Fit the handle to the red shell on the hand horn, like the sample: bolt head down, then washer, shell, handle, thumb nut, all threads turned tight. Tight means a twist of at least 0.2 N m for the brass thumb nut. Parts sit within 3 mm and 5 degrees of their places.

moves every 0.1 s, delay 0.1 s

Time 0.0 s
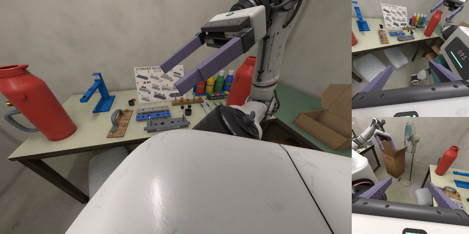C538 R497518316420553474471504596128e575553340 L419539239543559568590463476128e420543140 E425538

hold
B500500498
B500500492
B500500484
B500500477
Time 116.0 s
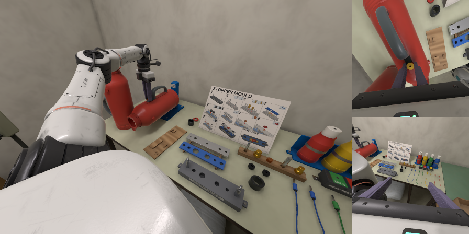C535 R570519179530553579592504462128e539554103 L458580419499600499547499412024e439517348 E554535

L502500501501553499500
L502500501500553499500e499504500
L502500501500554499500
L501500501500554499500
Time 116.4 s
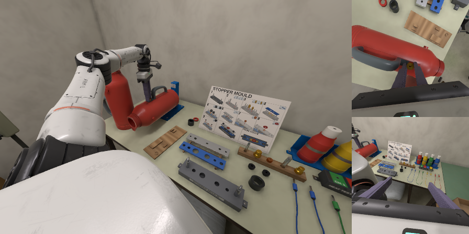C535 R570519179530553579592504462128e539554103 L458580420500600499468499405024e438518348 E554535

L501500501501554499500
L501500500501554500500
L501500500500554500500
L501500500500552500500
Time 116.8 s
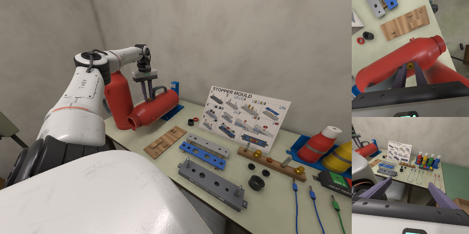C535 R570519179531553579592504462128e539554103 L458580420500600500409500459024e438518348 E554535

L501500500500543500500
L501500500500532499500e500504502
L501500500500518499500
hold
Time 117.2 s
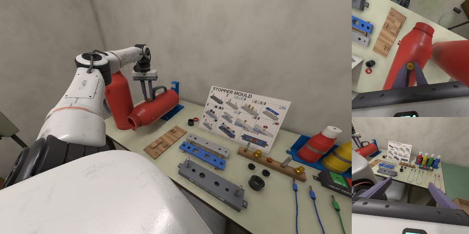C535 R570519179531553579592504462128e539554103 L458580420500600499400500506024e438518348 E554535

hold
L501500500500496500510
L501500500500491500500
L501500500500481500500
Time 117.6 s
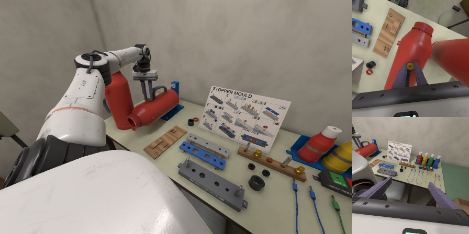C535 R570519179531553579592504462128e539554103 L458580420500600500400500502024e438519348 E554535

L501499500500471500500
L501500500500460500500
L499500500500451500500
L499500500500448500500
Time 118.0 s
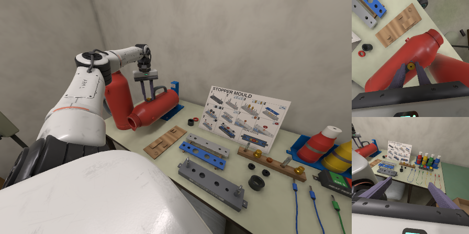C535 R570519179530553579592504462128e539554103 L458580420500600500416499446034e438518348 E554535

L500500500500447499500
L500500500500447500500e499502500
L499500500500447500500
L499501500500447500500
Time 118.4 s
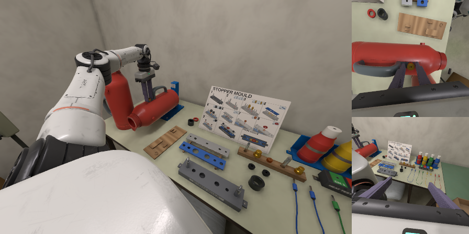C535 R570519179530553579592504462128e539554103 L458580420500600499471499404034e438518348 E554535

L500500500500447500500
L501500501500447500500
L500500501500447500500
L500500500500448500500
